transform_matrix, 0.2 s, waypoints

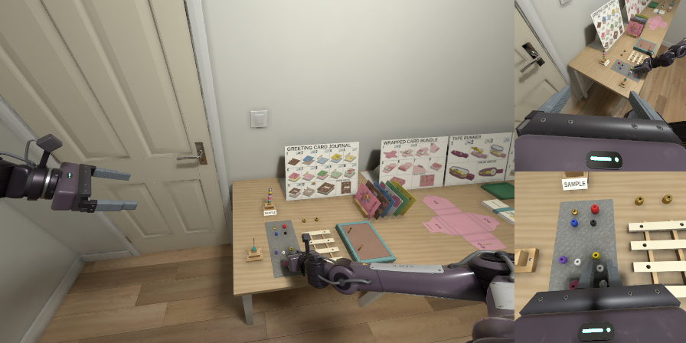R 452 -215 19, 63 1 -78, 3 -100 1, 22. L 497 277 419, 39 -68 -62, -88 -47 -5, 110. Base. Camera 139 -11 735, 77 -11 -63, -14 -99 0
right matrix: 0.775 0.029 0.631 0.452 0.025 -1.000 0.014 -0.215 0.631 0.005 -0.776 0.019; gripper: 0.022
left matrix: 0.257 -0.883 0.392 0.497 -0.569 -0.466 -0.677 0.277 0.781 -0.049 -0.623 0.419; gripper: 0.110
base: 0.000 0.000 0.000

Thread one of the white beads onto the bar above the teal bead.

right matrix: 0.774 0.029 0.632 0.452 0.025 -1.000 0.015 -0.215 0.633 0.004 -0.774 0.020; gripper: 0.000
left matrix: 0.256 -0.883 0.393 0.497 -0.569 -0.467 -0.677 0.277 0.781 -0.050 -0.622 0.419
